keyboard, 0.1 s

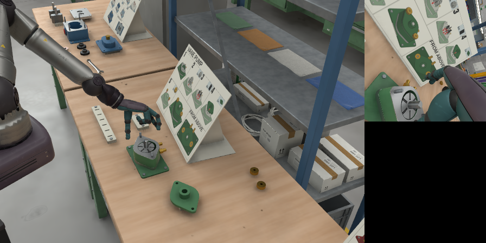R -133 815 1068, 26 90 -34, 91 -12 39, 96, tips 15 -11 124, 22 103 125, 5 100 126, -10 41 65, -21 39 59. Base. Camera 927, 0 59 81, 100 -1 0

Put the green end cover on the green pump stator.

-
